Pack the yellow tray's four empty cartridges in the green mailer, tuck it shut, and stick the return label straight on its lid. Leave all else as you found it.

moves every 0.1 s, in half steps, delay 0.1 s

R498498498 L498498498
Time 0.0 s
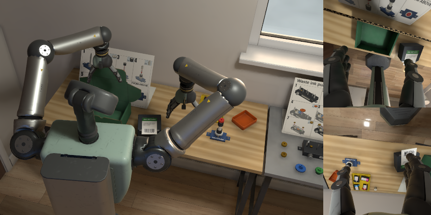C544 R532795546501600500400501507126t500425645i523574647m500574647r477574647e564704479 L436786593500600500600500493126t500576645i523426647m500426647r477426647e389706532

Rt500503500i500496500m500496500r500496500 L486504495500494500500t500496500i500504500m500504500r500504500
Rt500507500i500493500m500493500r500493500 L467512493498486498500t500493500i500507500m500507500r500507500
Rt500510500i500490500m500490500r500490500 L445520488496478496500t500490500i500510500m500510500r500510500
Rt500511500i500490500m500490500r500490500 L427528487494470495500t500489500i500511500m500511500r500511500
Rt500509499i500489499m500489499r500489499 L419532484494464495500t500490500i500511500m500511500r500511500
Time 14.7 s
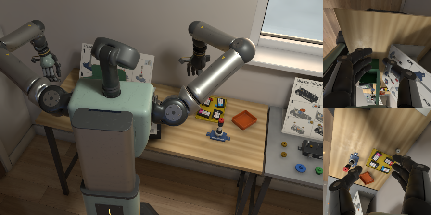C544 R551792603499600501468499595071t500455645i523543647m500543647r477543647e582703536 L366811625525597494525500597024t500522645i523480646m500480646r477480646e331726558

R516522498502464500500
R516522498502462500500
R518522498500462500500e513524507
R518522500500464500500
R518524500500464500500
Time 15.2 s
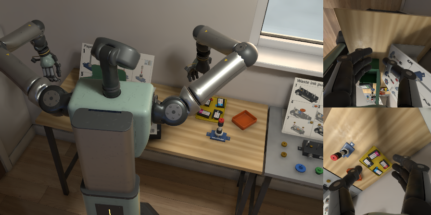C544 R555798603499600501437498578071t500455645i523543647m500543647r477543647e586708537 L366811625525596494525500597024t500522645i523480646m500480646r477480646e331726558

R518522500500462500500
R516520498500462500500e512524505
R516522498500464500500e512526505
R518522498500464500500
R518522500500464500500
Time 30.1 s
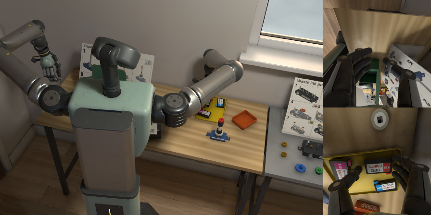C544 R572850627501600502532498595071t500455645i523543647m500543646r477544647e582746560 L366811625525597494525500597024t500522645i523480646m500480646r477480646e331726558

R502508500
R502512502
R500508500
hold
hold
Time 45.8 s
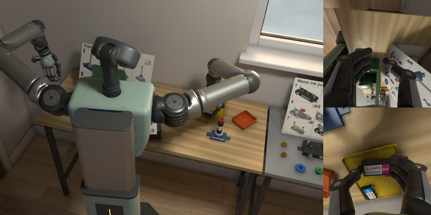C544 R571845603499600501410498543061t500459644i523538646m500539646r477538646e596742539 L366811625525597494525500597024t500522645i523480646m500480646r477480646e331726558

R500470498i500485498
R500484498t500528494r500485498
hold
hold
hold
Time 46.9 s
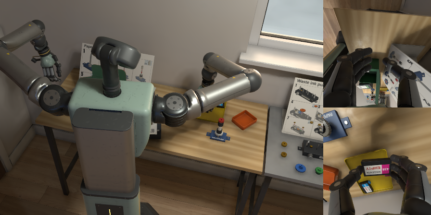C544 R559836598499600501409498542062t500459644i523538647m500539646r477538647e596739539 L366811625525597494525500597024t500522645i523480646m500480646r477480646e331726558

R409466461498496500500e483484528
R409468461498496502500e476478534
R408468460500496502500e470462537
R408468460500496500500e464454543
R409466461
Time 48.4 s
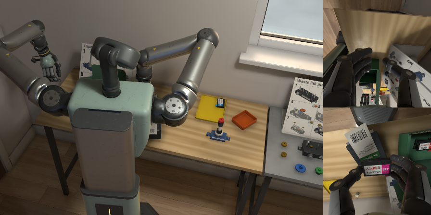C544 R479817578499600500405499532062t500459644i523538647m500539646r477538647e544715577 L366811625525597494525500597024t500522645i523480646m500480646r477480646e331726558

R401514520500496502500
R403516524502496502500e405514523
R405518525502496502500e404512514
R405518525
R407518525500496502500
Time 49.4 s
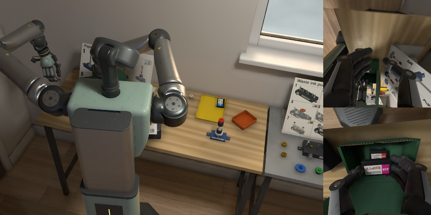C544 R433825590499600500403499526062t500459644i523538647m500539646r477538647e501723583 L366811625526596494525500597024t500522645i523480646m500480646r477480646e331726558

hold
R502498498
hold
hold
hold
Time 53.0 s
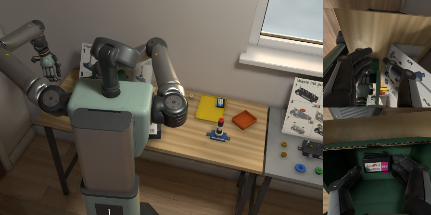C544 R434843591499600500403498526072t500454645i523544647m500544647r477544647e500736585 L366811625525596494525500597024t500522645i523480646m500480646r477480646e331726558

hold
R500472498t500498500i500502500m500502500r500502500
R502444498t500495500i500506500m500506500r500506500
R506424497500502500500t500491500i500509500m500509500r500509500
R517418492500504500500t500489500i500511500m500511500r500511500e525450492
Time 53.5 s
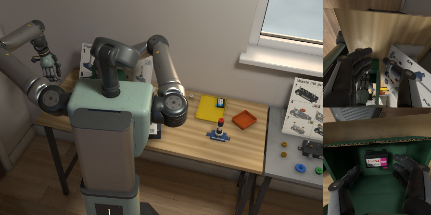C544 R434832591498600501404498527080t500451645i523548647m500548647r477548647e502729585 L366811625526596494525500597024t500522645i523480646m500480646r477480646e331726558

R547436477500512500500t500488500i500512500m500512500r500512500e549454495
R576460463500520500500t500486500i500512500m500512500r500512500
R595478455500524500500t500487500i500512500m500512500r500512500
R601486454500526500500t500488500i500512500m500512500r500512500
R599490454498526498500t500490500i500509500m500510500r500509500
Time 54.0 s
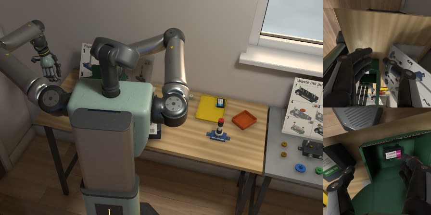C544 R454821582498600502410497544115t500433646i523567647m500566647r477567647e524722584 L366811625526596494525500597024t500522645i523480646m500480646r477480646e331726558

R599488454498526498500e588494487
R599488458498526500500i500502500m500502500r500502500e593490477
R606490463500528500500e602494470
R607492473500528498500e604500464
R610492485498528498500e605500452
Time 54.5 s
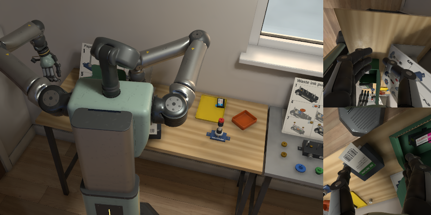C544 R482819572498600502424497565126t500427646i523572647m500572647r477572647e551721577 L366811625526596494525500597024t500522645i523480646m500480646r477480646e331726558

R611494499498530498500e603482436
R607496513500530500500e598486427
R602498528500528500500e593506431
R600500542498526500500e581520436
R598506548500526498500
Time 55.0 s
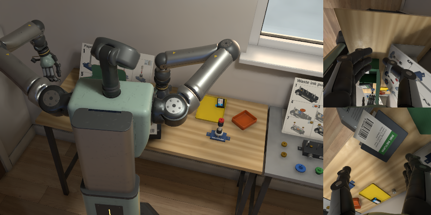C544 R511818577498600501445498583126t500426645i523572647m500572647r477572647e578721558 L366811625526596494525500597024t500522645i523480646m500480646r477480646e331726558

R597510550500526498500
R596512548500526498500
R594514548502526498500
R595518550502526498500e530520465
R596522548500526500500e521520474
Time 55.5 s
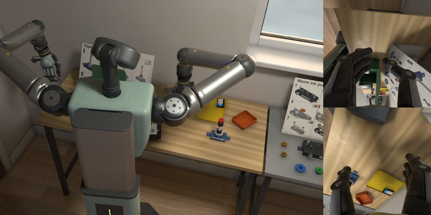C544 R538823591499600501468498595126t500426645i523572647m500572647r477572647e591729544 L366811625525597494525500597024t500522645i523480646m500480646r477480646e331726558

R594524548500526500500e516518482
R594526548502526498500
R594526548502526498500
R592524547502526498500
R592524545502526498500
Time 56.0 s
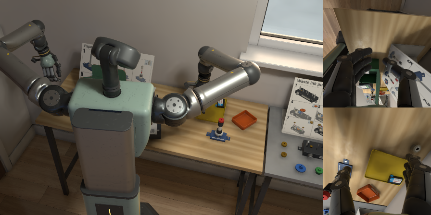C544 R564830604499600501492499600126t500426645i523572647m500572647r477572647e594734541 L366811625525597494525500597024t500522645i523480646m500480646r477480646e331726558

R594524548502526498500
R590524545500526500500
R584524543500524500500
R563518533502518498500
R542510520502512498500
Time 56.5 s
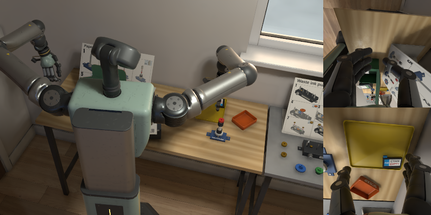C544 R588837616500600501515499599126t500426645i523572647m500572647r477572647e592738546 L366811625525597494525500597024t500522645i523480646m500480646r477480646e331726558

R521502510
hold
hold
hold
hold
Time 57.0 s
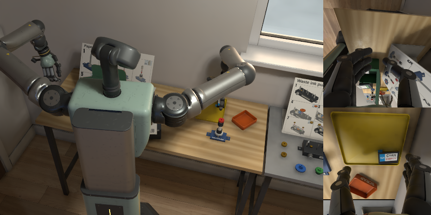C544 R590837617500600502517498599126t500426645i523572647m500572647r477572647e591739547 L366811625525597494525500597024t500522645i523480646m500480646r477480646e331726558

hold
R498498498
R496498498
hold
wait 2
R502518504
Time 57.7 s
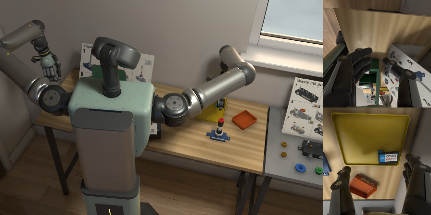C544 R590837617500600502517498599126t500426645i523572647m500572647r477572647e591739547 L366811625525597494525500597024t500522645i523480646m500480646r477480646e331726558

R501536510
R501542510
R501540508
R502534502
R500526500
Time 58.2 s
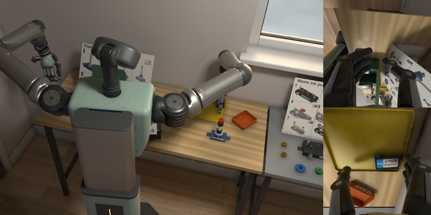C544 R591847620500600501517499599126t500426645i523572647m500572647r477572647e589743551 L366811625525597494525500597024t500522645i523480646m500480646r477480646e331726558

R500514500
R500504498
R497500490
R496498481
R496496476
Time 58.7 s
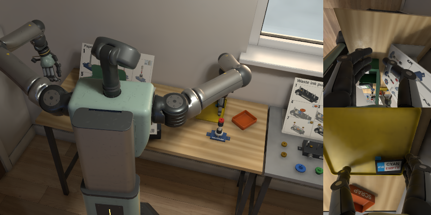C544 R590850619500600502517498599126t500426645i523572647m500572647r477572647e589745552 L366811625525597494525500597024t500522645i523480646m500480646r477480646e331726558

R496498476
R497502486
R500504496
R500508500
R500512502
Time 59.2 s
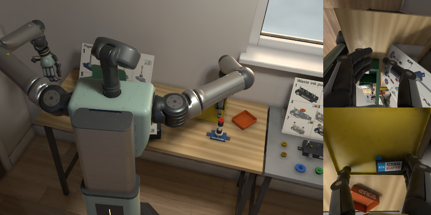C544 R590851616500600502517498599126t500426645i523572647m500572647r477572647e591746548 L366811625525597494525500597024t500522645i523480646m500480646r477480646e331726558

hold
R500500498
Rt500500499
hold
Rt500501500i500499500m500499500r500499500
Rt500504500i500495500m500495500r500495500
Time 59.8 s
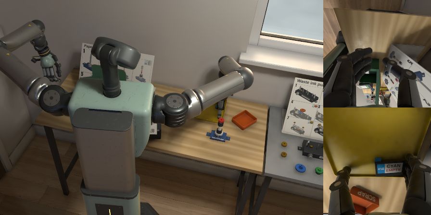C544 R590852616500600502517498599126t500426645i523572647m500572647r477572647e591746549 L366811625525597494525500597024t500522645i523480646m500480646r477480646e331726558

Rt500508500i500492500m500492500r500492500
Rt500511500i500490500m500490500r500490500
Rt500511500i500489500m500489500r500490500
Rt500509500i500489500m500489500r500489500
Rt500508500i500489499m500489499r500490499
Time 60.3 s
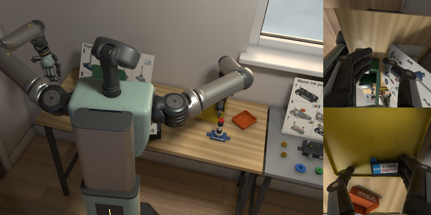C544 R590852616500600501517499599103t500437645i523558647m500558647r477558647e591746549 L366811625525597494525500597024t500522645i523480646m500480646r477480646e331726558

Rt500507500i500489500m500489500r500490500
Rt500507500i500489500m500489500r500489500
Rt500508500i500489500m500489500r500489500
Rt500509500i500488500m500488500r500488500
Rt500510500i500495500m500495500r500490500
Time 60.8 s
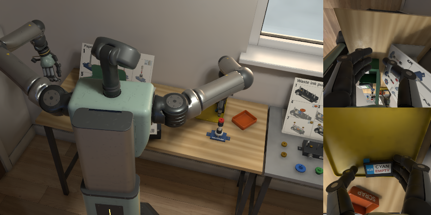C544 R590852616500600501517498599078t500446645i523542647m500542647r477543647e591746549 L366811625525597494525500597024t500522645i523480646m500480646r477480646e331726558

Rt500511500i500495500m500495500r500495500
Rt500511500i500497500m500496500r500496500
Rt500511500
Rt500504500i500497500r500496500
Rt500517498i500491498m500490498r500489498
Rt500529494i500484497m500482497r500482497
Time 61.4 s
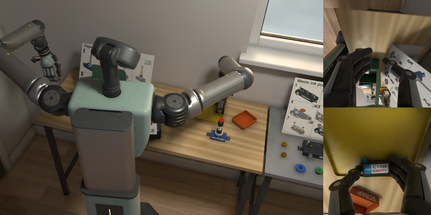C544 R590852616500600501517498599065t500456645i523536647m500538647r477538647e591746549 L366811625525597494525500597024t500522645i523480646m500480646r477480646e331726558

Rt500533492i500484497m500480496r500480496
Rt500534491i500487498m500477496r500477496
Rt500530493i500498500m500477496r500478496
Rt500524496i500506502m500482498r500483498
Rt500518497i500510502m500485498r500485498
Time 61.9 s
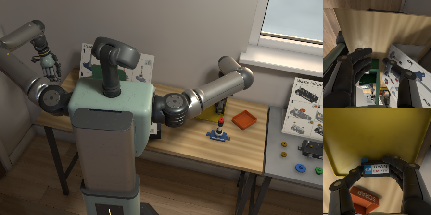C544 R590852616500600502517498599061t500459645i523521644m500538647r477537647e591746549 L366811625525597494525500597024t500522645i523480646m500480646r477480646e331726558

Rt500514498i500510502m500487498r500487498
Rt500511499m500488498r500488498
Ri500502500m500485498r500486498
Rt500514499i500498500r500485498
Rt500517498i500496500m500484498r500484498
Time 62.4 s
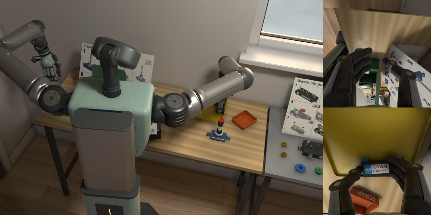C544 R590852616500600502517498599063t500457645i523530646m500538647r477537647e591746549 L366811625525597494525500597024t500522645i523480646m500480646r477480646e331726558

R500496498t500519497
R500482498
R498466498i500499499
R492456495t500517498i500501500r500486498
R489452491
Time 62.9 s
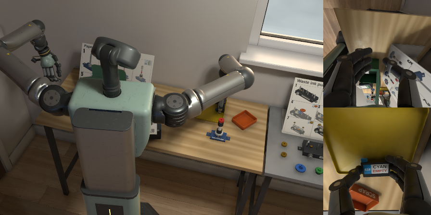C544 R590847616500600502517498599062t500457645i523527646m500537647r477536647e592744547 L366811625525597494525500597024t500522645i523480646m500480646r477480646e331726558

R489460491t500516498m500486498r500487498
R491472493
R494486495
R498494498
hold
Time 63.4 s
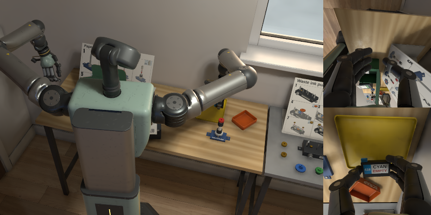C544 R587840614500600502517498599062t500457645i523528646m500537647r477536647e593741545 L366811625525597494525500597024t500522645i523480646m500480646r477480646e331726558

hold
R479492488500496500500
R454486475500488500500
R433478463500482500500
R418474454500478500500
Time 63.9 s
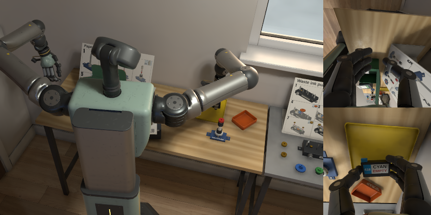C544 R578837610500600502509498600062t500457645i523528646m500537647r477536647e595741542 L366811625525597494525500597024t500522645i523480646m500480646r477480646e331726558

R412472453500474500500
R412474453500474500500e500486496
R412474453500476500500e496482504
R412474451498476502500
R411474451498474502500e486476519
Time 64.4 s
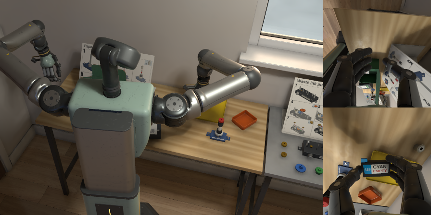C544 R554830597500600502485498599062t500457645i523528646m500537647r477536647e595737540 L366811625525597494525500597024t500522645i523480646m500480646r477480646e331726558

R412474451498474500500e481464524
R412472453498476500500e479470530
R412474453500476502500e475474532
R412474453500474502500e468468537
R412474453498474502500e455454544
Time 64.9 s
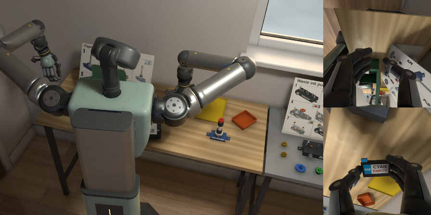C544 R528823585500600502461498592062t500457645i523528646m500537647r477536647e588728548 L366811625525597494525500597024t500522645i523480646m500480646r477480646e331726558

R414474453498476500500e449452547
R410474453500476500500e441458550
R408478458500474502500e432466553
R405482464498472502500
R404486474498472502500
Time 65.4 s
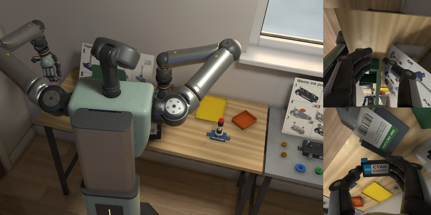C544 R503817574499600502440498580062t500457645i523528646m500537647r477536647e570717563 L366811625525597494525500597024t500522645i523480646m500480646r477480646e331726558

R401490484500472500500
R400496494500472500500e398484554
R397500502500472502500e397490546
R400506510500474502500e402502538
R402510518500474502500e402506532
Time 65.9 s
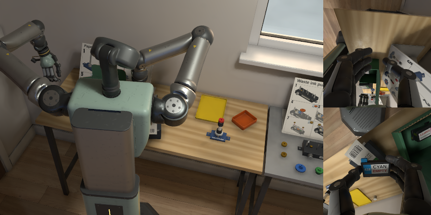C544 R474816574499600501421499561062t500457645i523528646m500537647r477536647e541713577 L366811625525597494525500597024t500522645i523480646m500480646r477480646e331726558

R405514527500474502500
R406516533500474502500
R406518535500474502500
R408518535502474502500
R412518531502476502500
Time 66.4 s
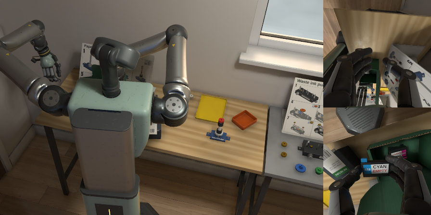C544 R448821583499600500408499539062t500457645i523528646m500537647r477536647e516718582 L366811625525597494525500597024t500522645i523480646m500480646r477480646e331726558

R417516530502478502500
R439510522502484500500
R463506512502490500500
R483502506502494502500
hold
